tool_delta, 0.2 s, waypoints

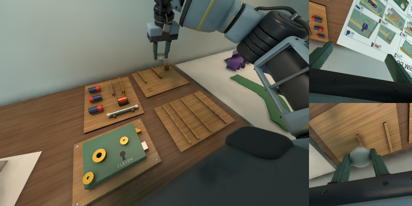R 29 200 473, -3 99 15, -96 2 -27, 40. L -376 21 -3, -19 91 37, -89 0 -45, 110. Base. Head -27 48. Camera 338, 0 74 67, 100 0 0

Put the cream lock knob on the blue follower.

R543535494497502482490 L500500500 E501500
